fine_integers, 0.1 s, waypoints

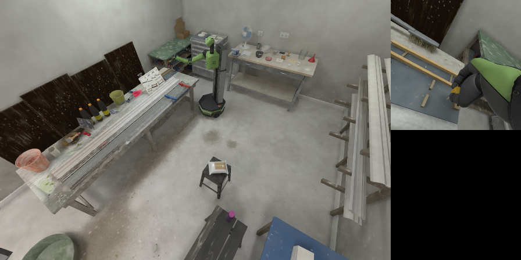R 616 -521 865, 0 1 -100, 50 -87 -1, 13, tips 16 36 123, 21 61 125, 4 65 125, -12 60 122. Base. Camera 1080 2319 2388, -19 -62 -76, -94 33 -4
61629,-52144,86499,-30279,-8029,-26,1252,1574,3557,12285,2097,6088,12456,404,6530,12515,-1244,6035,12174,0,0,0

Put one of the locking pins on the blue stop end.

66417,-45527,87003,-29075,-11453,-90,0,1594,4462,11983,2063,5638,12301,434,5867,12288,-1227,6054,12173,-2,0,-1
